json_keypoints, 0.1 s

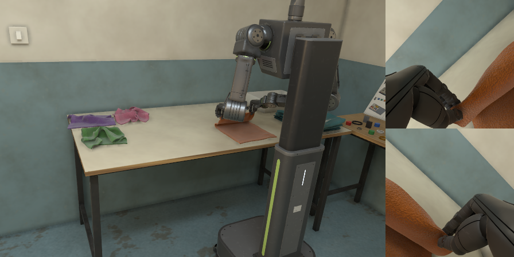R 417 -112 83, 41 0 -91, 91 0 41, 1, tips 12 28 105, 15 42 105, 6 41 107, -11 38 102, -23 40 92. L 405 100 83, 41 0 -91, -91 -1 -41, 1, tips 13 -25 104, 19 -38 104, 5 -39 106, -11 -39 103, -23 -40 92. Base. Camera -1069 1045 658, 83 -43 -36, -44 -90 6
{"right": {"points": [367.7, -112.4, 191.9, 407.6, -112.2, 78.2, 427.0, -112.3, 87.0], "thumb": [12.2, 28.0, 105.2], "index": [14.9, 42.5, 105.4], "middle": [6.5, 41.3, 106.8], "ring": [-10.8, 38.4, 102.2], "little": [-22.8, 40.0, 91.7]}, "left": {"points": [355.5, 99.9, 192.6, 395.2, 100.4, 78.8, 414.2, 100.5, 87.4], "thumb": [13.0, -25.3, 104.3], "index": [18.9, -38.5, 104.3], "middle": [5.2, -39.1, 105.8], "ring": [-10.8, -38.5, 102.6], "little": [-22.8, -40.0, 91.5]}, "base": [0.0, 0.0, 0.000]}

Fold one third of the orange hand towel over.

{"right": {"points": [333.1, -113.1, 163.5, 383.1, -113.1, 53.9, 400.6, -113.1, 63.7], "thumb": [15.4, 53.2, 95.3], "index": [16.1, 30.6, 100.6], "middle": [4.0, 32.7, 102.4], "ring": [-10.8, 38.5, 102.2], "little": [-23.2, 40.2, 91.7]}, "left": {"points": [319.6, 98.7, 163.2, 369.2, 99.0, 53.5, 386.7, 99.2, 63.2], "thumb": [15.3, -47.4, 96.2], "index": [16.5, -28.0, 99.2], "middle": [4.3, -31.8, 101.6], "ring": [-10.8, -38.8, 102.5], "little": [-23.2, -40.8, 91.5]}, "base": [-0.1, 0.1, 0.000]}
